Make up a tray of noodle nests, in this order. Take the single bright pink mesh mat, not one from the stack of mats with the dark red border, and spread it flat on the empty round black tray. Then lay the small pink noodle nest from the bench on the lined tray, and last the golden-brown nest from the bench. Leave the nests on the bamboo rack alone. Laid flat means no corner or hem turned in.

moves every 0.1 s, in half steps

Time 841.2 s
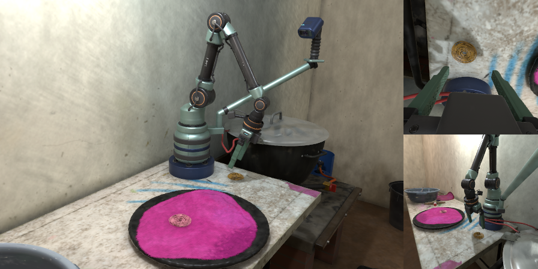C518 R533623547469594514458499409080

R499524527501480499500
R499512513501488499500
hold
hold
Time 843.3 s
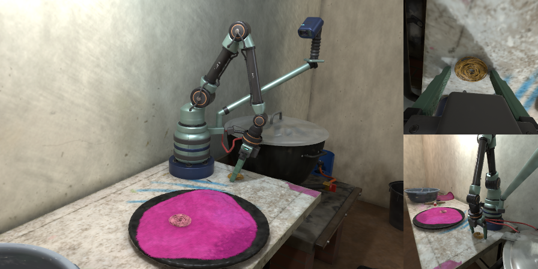C518 R534637550469594511466500406073

R499498499
hold
R499498499500500500497
hold
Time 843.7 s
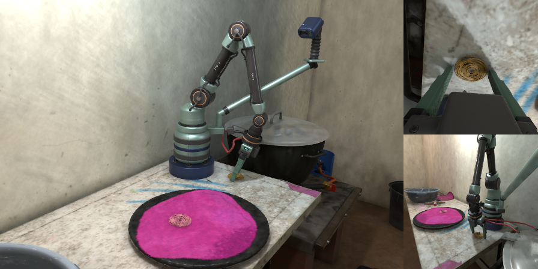C518 R534637550469595511466500406067

R500500500500500500497
hold
R500500500500500500497
hold
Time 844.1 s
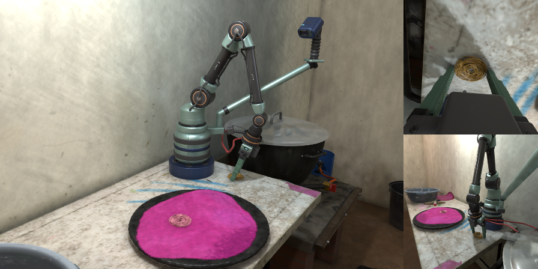C518 R534637550469595511466500406061

R500500500500500500497
hold
hold
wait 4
R500498500
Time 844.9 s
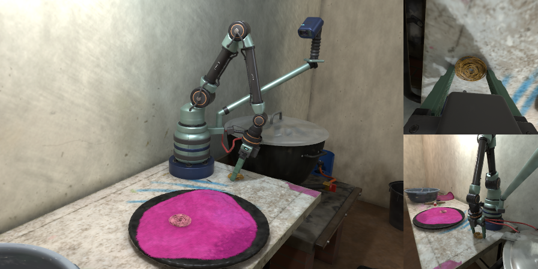C518 R534637550469595511466500406059

hold
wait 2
R500498500
hold
hold
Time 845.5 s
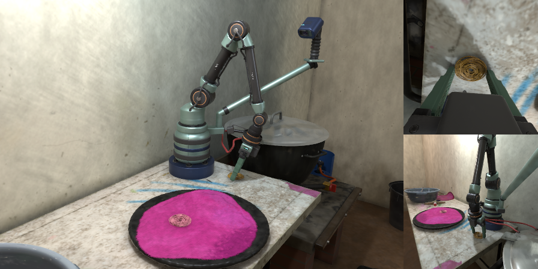C518 R534637550469595511466500406059

hold
R500486497500502500500
R498470496500504500500
R501452493500504500500
R501438490500506500500
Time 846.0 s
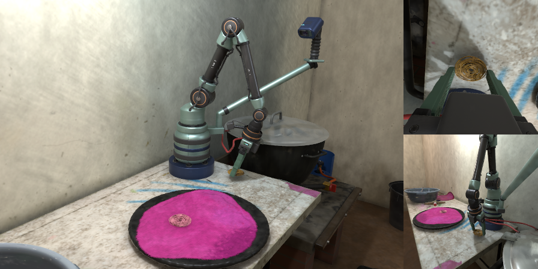C518 R534631549470595512464500407059

R498426482500512500500
R495424470500518500500
R492434459500526500500
R487448449501534501500
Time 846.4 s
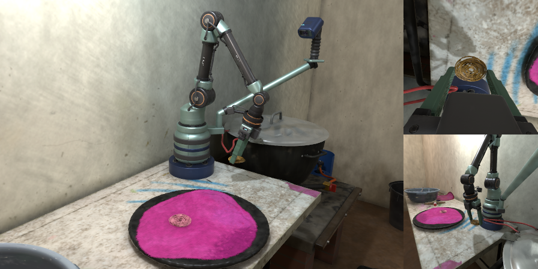C518 R533616543472595516452500412059

R486468442500538503500
R486484440499538501500
R484494438500536500500
R483500434500536500500
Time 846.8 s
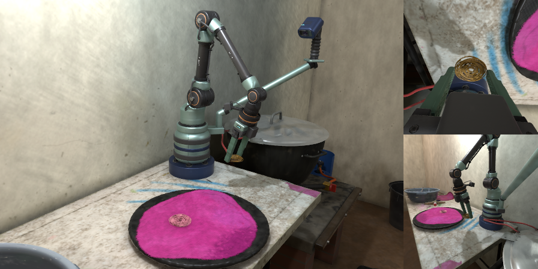C518 R529611530477595523431501428059

R484502427499536501500
R482502420499536501500
R479502411499536501500
R478502407499534501500
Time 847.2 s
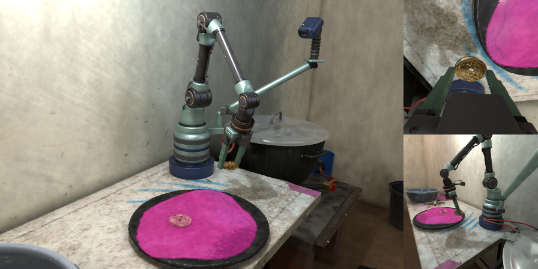C518 R523611513484594528414501448059

R477502402499532501500
R477502399499528501500
R476502400499526501500
R476504400497522500500
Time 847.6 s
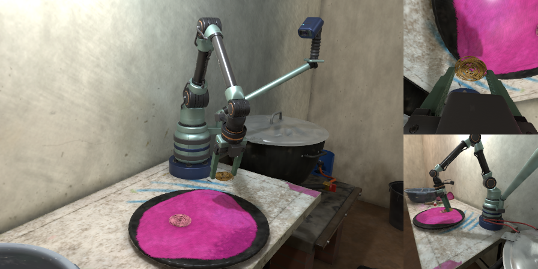C518 R517611492490594532405500468059

R476508400497520500500
R478516404499516501500
R482536423500512500500
R489556445500508500500
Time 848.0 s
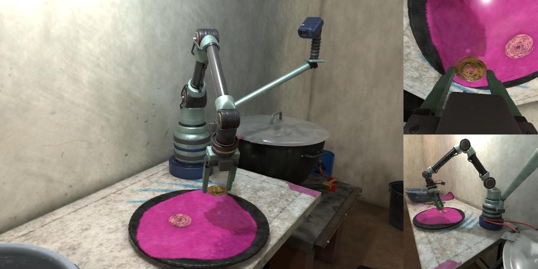C518 R512614474493594533402500479059

R496566469497504500500
R500564486497502500500
R501552496
R500538500
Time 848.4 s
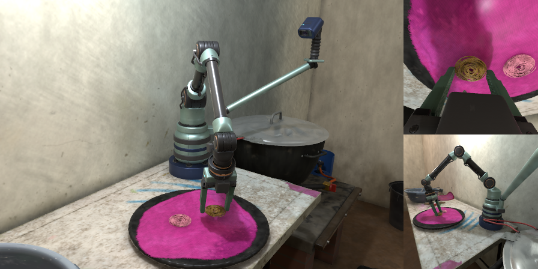C518 R511627469494594532402500482059

R501524501
R501514501
hold
R500502500
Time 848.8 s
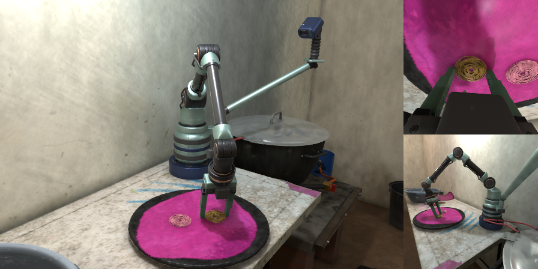C518 R511630469494595532402500481059

hold
hold
R500500500500500500515
hold
hold
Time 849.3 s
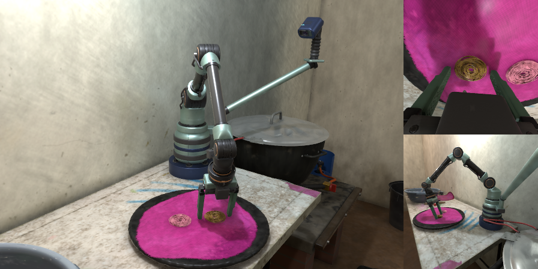C518 R511630469494595532402500481074

hold
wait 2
R500478500
R500452500500500500503
R499428504497500500500
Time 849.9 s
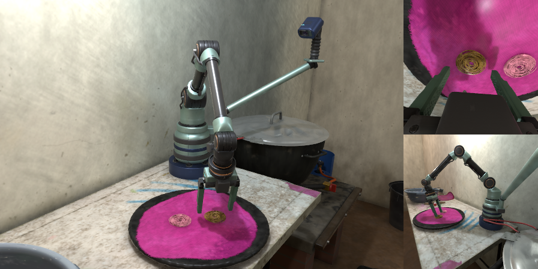C518 R511624470494595532402500481077

R497414509496500499500
R496402516493500499500
R496398521490500499500
R496406524489500497500
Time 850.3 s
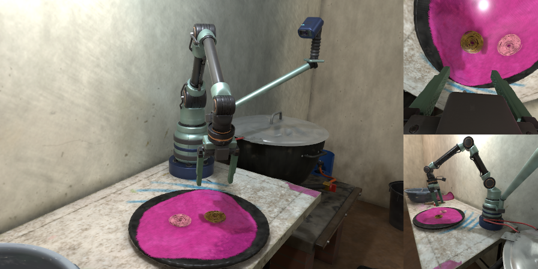C518 R510603473495597525402500482077

R496416521490500499503
R496434518493500499500
R498450514494500500500
R499474507497500500500
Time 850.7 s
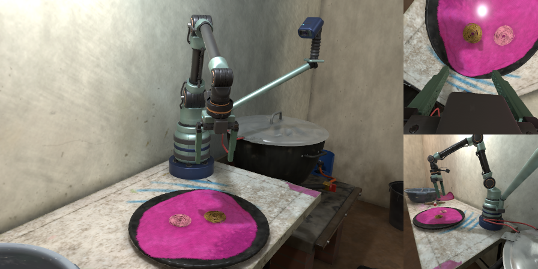C518 R510591477496598519402500482080

hold
R500500500
hold
hold
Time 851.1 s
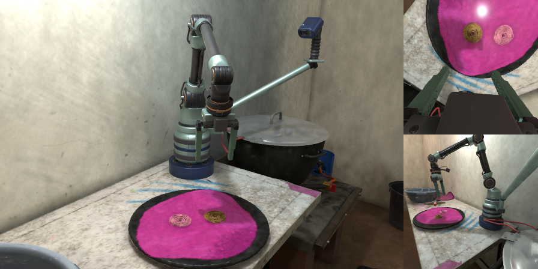C518 R510590477496598519402500482080

hold
hold
hold
hold
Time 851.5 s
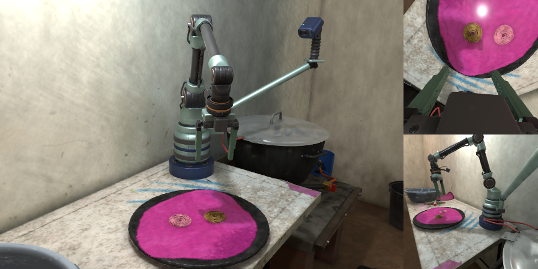C518 R510590477496598519402500482080

done
